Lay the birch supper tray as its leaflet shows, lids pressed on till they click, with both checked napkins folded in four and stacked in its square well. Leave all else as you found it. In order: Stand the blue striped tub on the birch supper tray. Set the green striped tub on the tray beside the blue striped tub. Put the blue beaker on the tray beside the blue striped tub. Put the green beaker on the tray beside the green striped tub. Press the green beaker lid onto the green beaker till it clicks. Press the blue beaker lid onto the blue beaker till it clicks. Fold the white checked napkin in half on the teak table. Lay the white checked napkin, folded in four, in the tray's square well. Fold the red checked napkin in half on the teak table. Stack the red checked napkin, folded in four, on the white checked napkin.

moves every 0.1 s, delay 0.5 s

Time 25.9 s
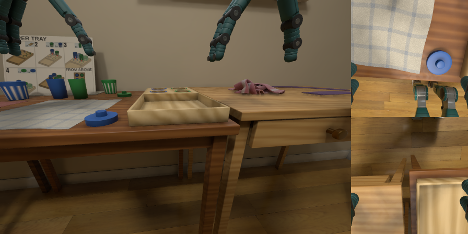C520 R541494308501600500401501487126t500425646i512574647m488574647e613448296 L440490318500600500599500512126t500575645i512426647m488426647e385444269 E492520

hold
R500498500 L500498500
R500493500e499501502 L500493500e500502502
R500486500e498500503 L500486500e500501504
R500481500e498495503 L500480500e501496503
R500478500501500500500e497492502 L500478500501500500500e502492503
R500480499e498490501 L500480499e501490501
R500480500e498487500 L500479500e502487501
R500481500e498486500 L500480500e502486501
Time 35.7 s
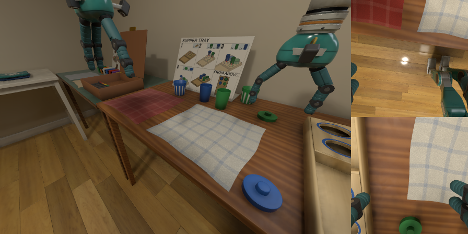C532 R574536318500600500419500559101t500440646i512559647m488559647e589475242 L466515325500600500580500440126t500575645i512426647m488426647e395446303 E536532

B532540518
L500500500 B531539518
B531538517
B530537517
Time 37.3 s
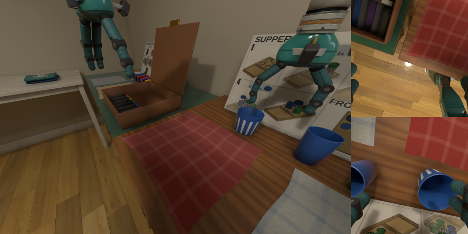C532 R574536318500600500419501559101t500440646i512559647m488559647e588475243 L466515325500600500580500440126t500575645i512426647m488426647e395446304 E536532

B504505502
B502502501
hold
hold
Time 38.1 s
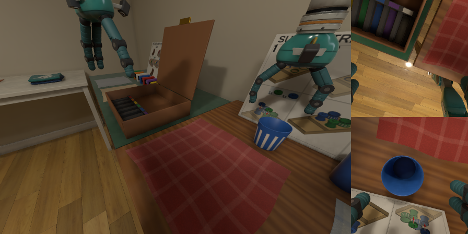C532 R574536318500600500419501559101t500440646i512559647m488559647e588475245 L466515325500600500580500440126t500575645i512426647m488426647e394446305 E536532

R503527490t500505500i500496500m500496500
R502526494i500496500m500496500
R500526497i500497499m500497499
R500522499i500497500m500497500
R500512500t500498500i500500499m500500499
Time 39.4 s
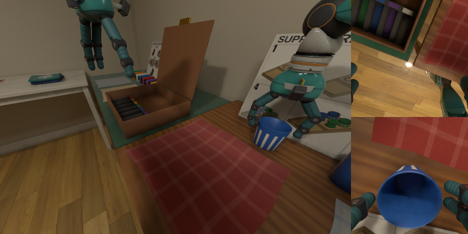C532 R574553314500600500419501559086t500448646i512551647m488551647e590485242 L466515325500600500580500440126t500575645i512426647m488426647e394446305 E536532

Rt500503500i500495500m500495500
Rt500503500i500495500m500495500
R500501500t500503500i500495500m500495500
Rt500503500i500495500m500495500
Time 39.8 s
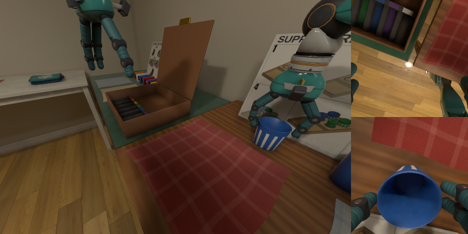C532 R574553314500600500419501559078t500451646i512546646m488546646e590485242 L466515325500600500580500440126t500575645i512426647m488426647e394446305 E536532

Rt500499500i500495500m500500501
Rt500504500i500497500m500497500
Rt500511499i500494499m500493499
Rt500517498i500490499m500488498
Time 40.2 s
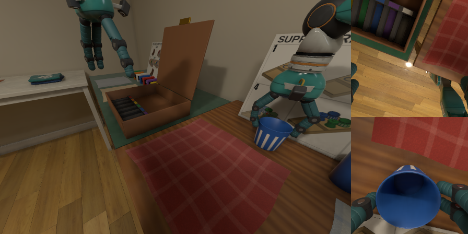C532 R574553314500600500419501559070t500454646i512540646m488541646e590485242 L466515325500600500580500440126t500575645i512426647m488426647e394446305 E536532

Rt500517498i500489498m500488498
Rt500517498i500487498m500486498
Rt500517498
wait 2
E494500
E475502
E446504
E414507
E384509
E362510
E349511
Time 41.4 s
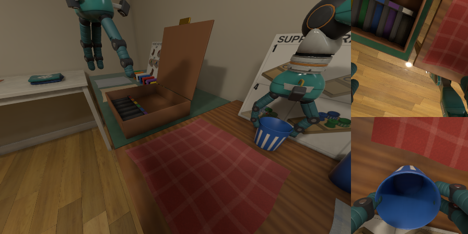C532 R574553315500600500419501559065t500456645i512538646m488539647e589485243 L465515325500600500580500440126t500575645i512426647m488426647e394446305 E536532

E345511
E350511
E366510
E390508
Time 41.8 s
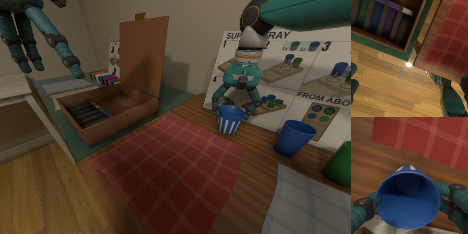C534 R543552332500600500405501531065t500456645i512538646m488539647e580484268 L436514308500600500595500468126t500575645i512426647m488426647e375446267 E518533

E421506
E454504
hold
hold
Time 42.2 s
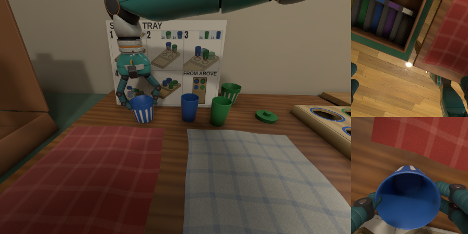C536 R469551333501600500406501466065t500456645i512538646m488539647e537483306 L400513249500600500594500533126t500575645i512426647m488426647e377444178 E480536

hold
hold
hold
hold
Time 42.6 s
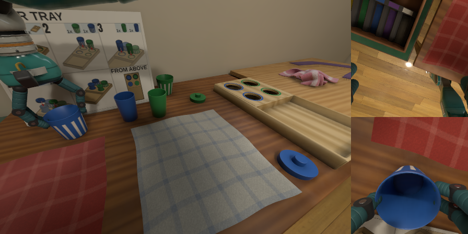C538 R429550311500600500427501432065t500456645i512538646m488539647e503482313 L399512206500600500574500568126t500575645i512426647m488426647e405444132 E457538

R500487500
R501474498
R507467489
R516467481e512483515
R528470487e522484522
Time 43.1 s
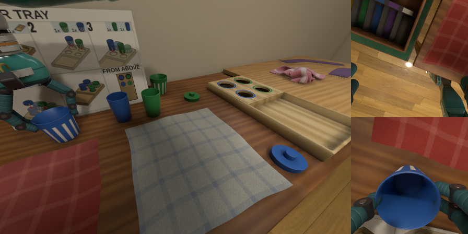C538 R427550309500600500429501430065t500456645i512538646m488539647e501482312 L400512203500600500572500570126t500575645i512426647m488426647e408444130 E455538

R538476498499500500500
R542480512
R543483522
R544488526
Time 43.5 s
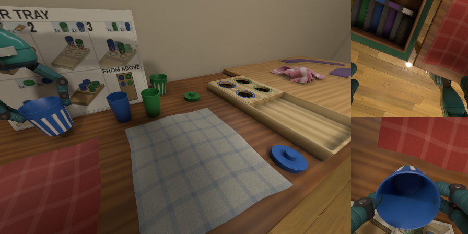C538 R429539306500600500429500430065t500456645i512538646m488539647e502478315 L400512203500600500572500570126t500575645i512426647m488426647e408444129 E455538

R545492526
R545496526
R544499527e547492513
R545500527
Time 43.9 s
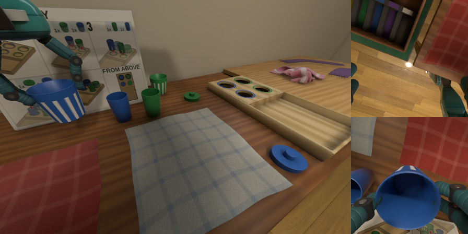C538 R445529307499600500429500430065t500456645i512538646m488539647e515473326 L400512203500600500572500570126t500575645i512426647m488426647e408444129 E455538

R545500526
R545501526
R544500527
R545500527
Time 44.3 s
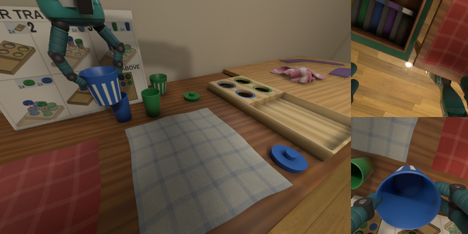C538 R465526318499600500429500430065t500456645i512538646m488539647e535471335 L400512203500600500572500570126t500575645i512426647m488426647e408444129 E455538

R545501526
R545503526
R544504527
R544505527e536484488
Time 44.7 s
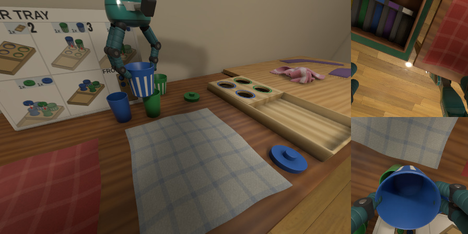C538 R485526329500600500429500430065t500456645i512538646m488539647e556467338 L400513203500600500572500570126t500575645i512426647m488426647e408444130 E455538

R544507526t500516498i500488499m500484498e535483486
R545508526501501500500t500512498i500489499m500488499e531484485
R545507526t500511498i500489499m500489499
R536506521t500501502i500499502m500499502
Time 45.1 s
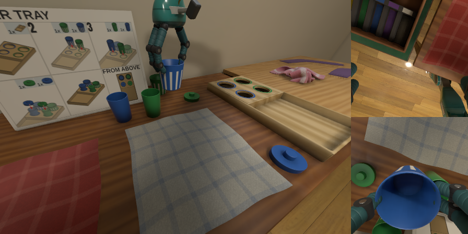C538 R503527339500600500429500430065t500456645i512538646m488539647e577463335 L400512203500600500572500570126t500575645i512426647m488426647e408444129 E455538

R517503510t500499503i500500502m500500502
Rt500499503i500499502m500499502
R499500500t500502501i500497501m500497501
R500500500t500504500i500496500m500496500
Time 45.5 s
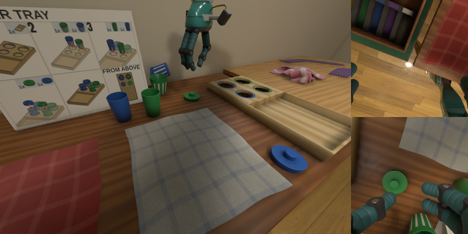C538 R525530352500600500428500430027t500477643i512521645m488521645e592456329 L400512203500600500572500570126t500575645i512426647m488426647e408444129 E455538

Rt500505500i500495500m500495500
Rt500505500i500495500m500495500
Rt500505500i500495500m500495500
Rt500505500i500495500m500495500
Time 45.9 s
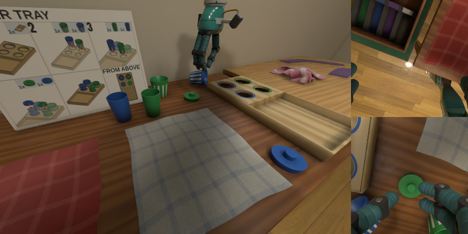C538 R532531356500600500428500430024t500478645i512519646m488519647e597453326 L400512203500600500572500570126t500575645i512426647m488426647e408444129 E455538

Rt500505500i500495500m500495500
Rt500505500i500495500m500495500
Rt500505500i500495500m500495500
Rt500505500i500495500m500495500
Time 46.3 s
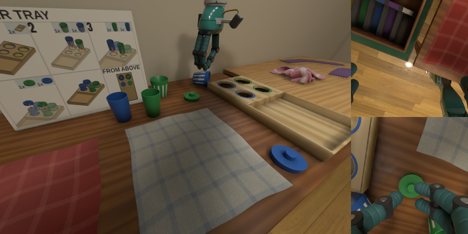C538 R532531356500600500428500430013t500483645i512513647m488514647e597453326 L400512203500600500572500570126t500575645i512426647m488426647e408444130 E455538

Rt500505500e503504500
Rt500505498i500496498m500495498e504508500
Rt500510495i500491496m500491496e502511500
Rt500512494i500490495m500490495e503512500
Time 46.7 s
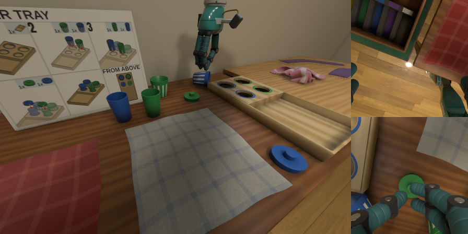C538 R532531356500600500428500430001t500489645i512508647m488508647e597453326 L400512203500600500572500570126t500575645i512426647m488426647e408444130 E455538

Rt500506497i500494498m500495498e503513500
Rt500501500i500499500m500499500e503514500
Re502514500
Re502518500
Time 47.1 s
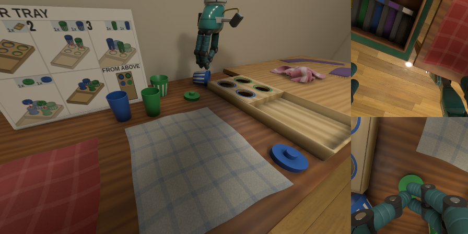C538 R532530356500600500428500430000t500494645i512504646m488504646e598454326 L400512203500600500572500570126t500575645i512426647m488426647e408443130 E455538

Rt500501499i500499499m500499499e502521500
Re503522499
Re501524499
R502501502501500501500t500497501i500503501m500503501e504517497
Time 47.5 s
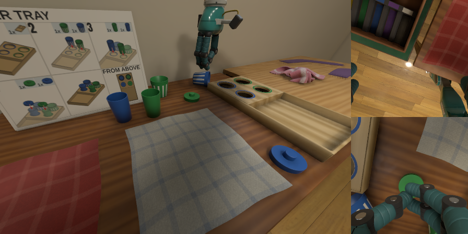C538 R532531356500600500429500430000t500495645i512503646m488503646e599460326 L400513203500600500572500570126t500575645i512426647m488426647e408444130 E455538

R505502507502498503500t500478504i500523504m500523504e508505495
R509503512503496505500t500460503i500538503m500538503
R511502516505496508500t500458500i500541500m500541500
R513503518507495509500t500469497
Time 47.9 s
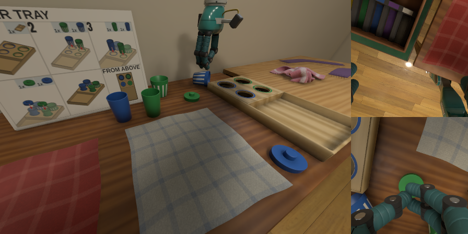C538 R532531356500600500429500430000t500494645i512503646m488503646e600469326 L400512203500600500572500570126t500575645i512426647m488426647e408444130 E455538

R514504519507495509500i500520497m500520497
R514504520506495509500
R513503520507494509500
R514504520507494509500t500499500
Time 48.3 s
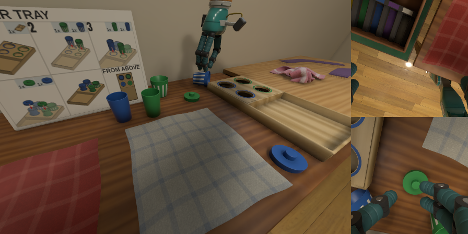C538 R534531360494600503431498427044t500467649i512528650m488528650e603472324 L400512203500600500572500570126t500575645i512426647m488426647e408444129 E455538

R514504520507495509500
R514504520507495508500
R514504520507494508500
R514505520507494509500
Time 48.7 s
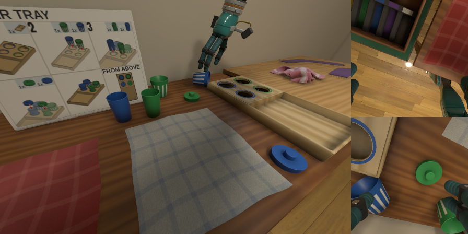C538 R540533368479597512438497422091t500445645i512553647m488553647e611468318 L400512203500600500572500570126t500575645i512426647m488426647e408444129 E455538

R514505519506495509500
R514504519506495508500
R513504519507495508500
R511504516506496507500
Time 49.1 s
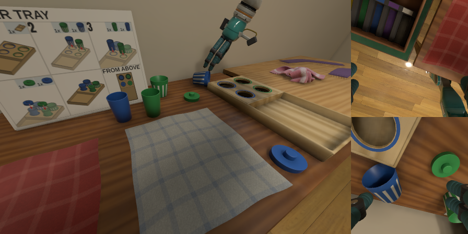C538 R545535377465592519446497416093t500444646i512554647m488554647e617472313 L400512203500600500572500570126t500575645i512426647m488426647e408444129 E455538

R508503513504497506500
R505502508503498504500
hold
R501500501
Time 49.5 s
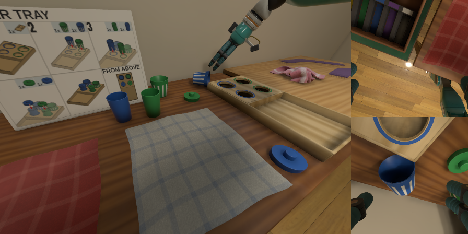C538 R551536386452584524453498412093t500444646i512554647m488554647e619482309 L400512203500600500572500570126t500575645i512426647m488426647e408444130 E455538

R500500500
hold
hold
hold
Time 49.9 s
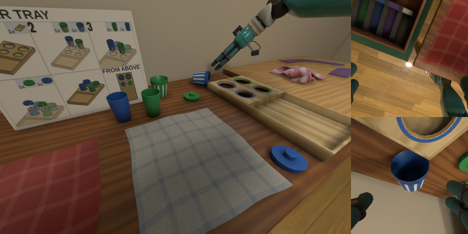C538 R554537390444579526457500410093t500444646i512554647m488554647e619489307 L400512203500600500572500570126t500575645i512426647m488426647e408444129 E455538

hold
R495508502500499500500
R491517504
R488523504500499500500
R487523505500499500500t500503500i500498500m500498500
R487522504500499500500t500505500e487510508
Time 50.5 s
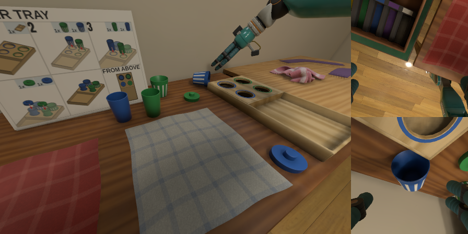C538 R554537390444579526457500410093t500444646i512554647m488554647e619489307 L400512203500600500572500570126t500575645i512426647m488426647e408444130 E455538

R489519504t500502500i500498500m500498500
R490517504t500503500i500498500m500498500
R490516504t500507500i500495500m500495500
R491514504t500498500i500499500m500501500
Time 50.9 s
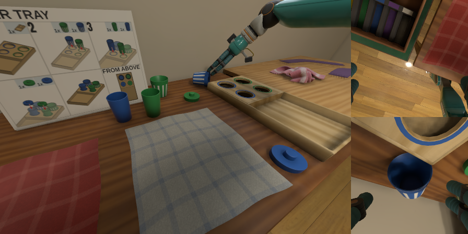C538 R550545392444579525459500409093t500444646i512554647m488554647e615493309 L400512203500600500572500570126t500575645i512426647m488426647e408444130 E455538

R492513503t500497500m500501500
R495508502i500502500
hold
hold
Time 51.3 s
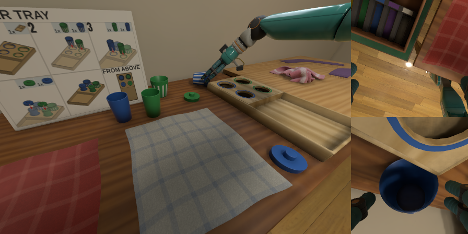C538 R545553394444579525459500409087t500448646i512552647m488552647e610498312 L400512203500600500572500570126t500575645i512426647m488426647e408444130 E455538

Rt500506500i500496500m500496500
Rt500507500i500495500
Ri500495500m500495500
Rt500502500i500495500m500495500
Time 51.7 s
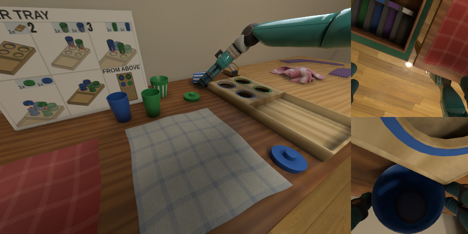C538 R543558395444579525459500409088t500447646i512551647m488552647e606501313 L400512203500600500572500570126t500575645i512426647m488426647e408444130 E455538

Ri500495500m500495500
Rt500501500i500495500m500495500
Rt500502500i500495500m500495500
Rt500503500i500495500m500495500
Rt500503500i500495500m500495500
Rt500504500i500495500m500495500
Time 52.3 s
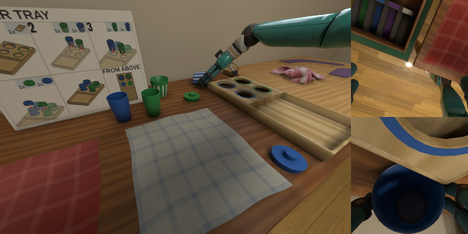C538 R543558395444579525459500409076t500453646i512546647m488546647e606501313 L400512203500600500572500570126t500575645i512426647m488426647e408444130 E455538

Rt500499500i500499500m500495500
Rm500499500
Rt500508499i500495499m500496499
Rt500517498i500489498m500491498
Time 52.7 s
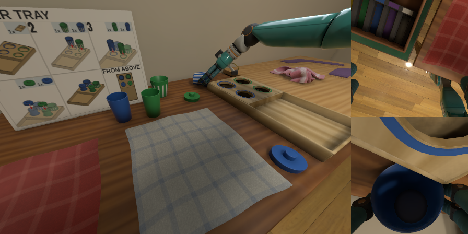C538 R543558395444579525459500409068t500455646i512540647m488541647e606501313 L400512203500600500572500570126t500575645i512426647m488426647e408444130 E455538

Rt500522497i500485498m500486498
Ri500485498m500486498
Rt500521497i500483498m500484498
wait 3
R500489501
R499477502
R498470502
R500470500499499499500
R502474498498498494500
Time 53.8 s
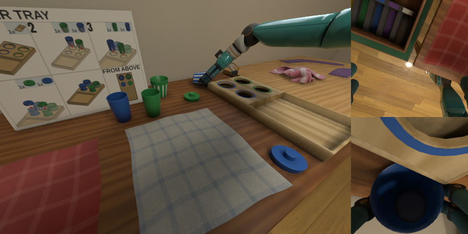C538 R543558395444579525459500409063t500457645i512538647m488537647e606501313 L400512203500600500572500570126t500575645i512426647m488426647e408444130 E455538

R505481495496498489500
R508486492493498484500
R511489490492497480500
R512491490491497478500
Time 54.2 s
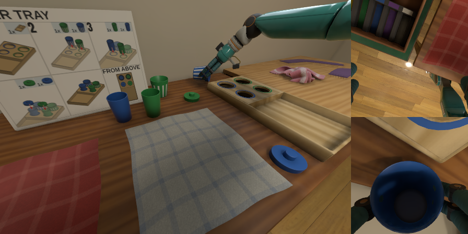C538 R542549396444579525459500409063t500457645i512538647m488537647e608497314 L400512203500600500572500570126t500575645i512426647m488426647e408444130 E455538

R512493489491497478500
R513494489491497478500
R513497489492497477500
R511499490493497477500
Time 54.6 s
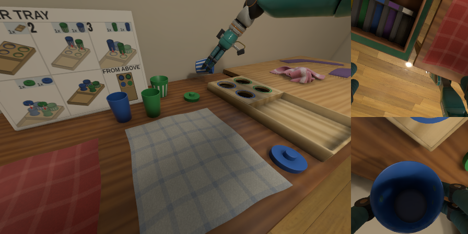C538 R545541393456588519462500408063t500457645i512538647m488537647e608487318 L400512203500600500572500570126t500575645i512426647m488426647e408444130 E455538

R509500491493497477500
R509501491494498477500
R509503491495498477500
R509505491495498477500
